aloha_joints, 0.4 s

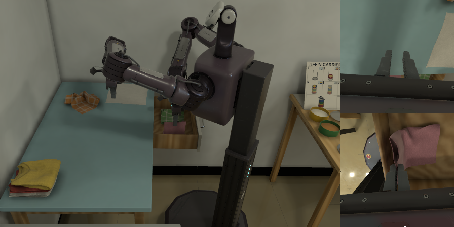R joints 104 17 -125 127 -50 -5 -19, 277 -33 868, -7 11 -99, 54 -83 -13, 2. L joints 116 32 -113 91 -72 21 2, 549 139 1042, 8 -12 -99, 54 -83 14, 21. Torso joints 748. Base. Camera -362 1160 1868, 40 -72 -57, -86 -52 4
[2.018, 0.562, -1.978, 1.585, -1.256, 0.364, 0.032, 0.19, 1.809, 0.294, -2.188, 2.219, -0.867, -0.089, -0.340, 0.02, 0.748, 0.000, 0.000, 0.000]

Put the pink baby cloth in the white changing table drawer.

[2.019, 0.562, -1.978, 1.584, -1.257, 0.365, 0.032, 0.19, 1.769, 0.372, -2.231, 2.190, -0.796, -0.086, -0.462, 0.00, 0.748, 0.000, 0.000, 0.000]
